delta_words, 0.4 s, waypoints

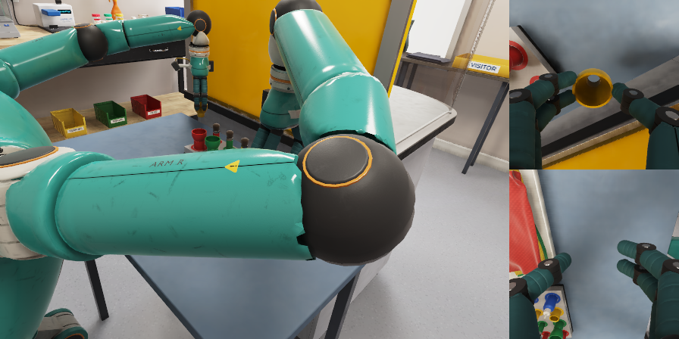R 60 280 478, 0 100 -1, -70 -1 -71, 49, tips 0 -34 145, 12 33 147, -12 33 147. L -151 351 1009, 0 100 -1, -17 1 99, 36, tips 0 27 145, 12 -26 147, -12 -27 147. Base. Camera 470, 3 50 86, 100 -7 0

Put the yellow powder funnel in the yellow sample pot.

R right 0 open 1t500500500i500500500m500501500 L right 13 up 28 near 45 cw 4 close 15t500493498i500505499m500506498 B500500500
